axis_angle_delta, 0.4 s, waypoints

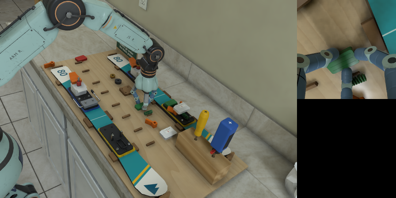R 558 -101 29, 0 0 -100, 49 -87 0, 29, tips 0 -22 147, 19 11 146, -20 12 146. Base. Camera -25 -763 750, 53 58 -62, 80 -59 13

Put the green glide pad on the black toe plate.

position: 0.0 0.0 1.0; rotation: 0.26 -0.32 0.91 0.4; gripper: 0.8; thumb: 0.0 0.9 -0.4; index: -0.9 -0.5 -0.4; middle: 1.0 -0.7 -0.4
base: 0.0 0.0 0.0
